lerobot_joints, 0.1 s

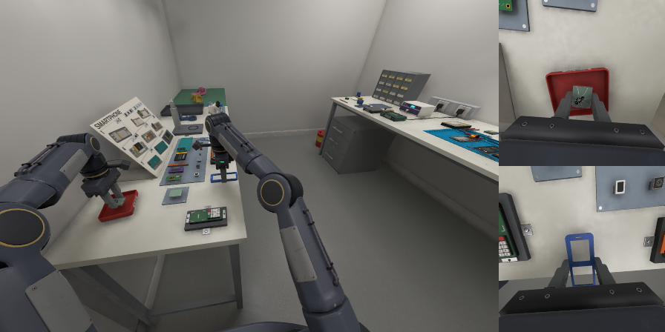R joints -23 63 19 23 -35 105 -61, 608 -4 58, 0 0 -100, 100 -2 0, 47. L joints 10 34 -1 54 -19 89 -102, 552 390 41, 0 0 -100, -100 2 0, 35. Torso joints 287. Base. Camera 60 -14 497, 80 -14 -59, -17 -98 0
{"right_j1.pos": -23.2, "right_j2.pos": 63.1, "right_j3.pos": 18.7, "right_j4.pos": 22.8, "right_j5.pos": -34.6, "right_j6.pos": 104.8, "right_j7.pos": -61.4, "right_grip.pos": 43, "left_j1.pos": 9.8, "left_j2.pos": 33.6, "left_j3.pos": -1.4, "left_j4.pos": 53.5, "left_j5.pos": -18.9, "left_j6.pos": 89.1, "left_j7.pos": -102.4, "left_grip.pos": 32, "t1.pos": 287.1, "forward.pos": 0.0, "left.pos": 0.0, "turn_left.pos": 0.0}

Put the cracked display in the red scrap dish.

{"right_j1.pos": -23.2, "right_j2.pos": 63.1, "right_j3.pos": 18.7, "right_j4.pos": 22.8, "right_j5.pos": -34.6, "right_j6.pos": 104.8, "right_j7.pos": -61.4, "right_grip.pos": 33, "left_j1.pos": 10.4, "left_j2.pos": 33.7, "left_j3.pos": -1.5, "left_j4.pos": 56.2, "left_j5.pos": -18.8, "left_j6.pos": 86.2, "left_j7.pos": -102.1, "left_grip.pos": 27, "t1.pos": 287.1, "forward.pos": 0.1, "left.pos": 0.1, "turn_left.pos": 0.0}
